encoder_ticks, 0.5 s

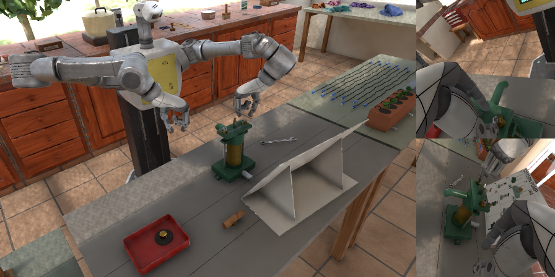R joints 107 82 -86 114 120 -54 -8, 596 -225 265, 0 0 -100, 51 86 0, 11, tips 15 31 134, 16 70 135, 7 47 80, -11 43 71. L joints 99 34 -66 60 134 -99 -77, 659 37 245, -1 0 -100, 69 73 -1, 12, tips 15 -31 134, 16 -71 135, 7 -48 77, -11 -43 71. Torso joints 595. Base. Camera 1269 -652 765, -63 53 -57, 65 76 -3
3260,2977,1065,3345,3408,1438,1957,11,15,31,134,16,70,135,7,47,80,-11,43,71,3172,2440,1302,2731,3575,916,1170,12,15,-31,134,16,-71,135,7,-48,77,-11,-43,71,595,0,0,2048

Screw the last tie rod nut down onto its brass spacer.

3244,2950,1088,3314,3448,1418,1882,11,15,31,134,16,70,135,7,47,81,-11,43,71,3168,2479,1301,2780,3582,952,1222,12,15,-31,134,16,-70,135,7,-48,79,-10,-43,71,595,0,0,2048
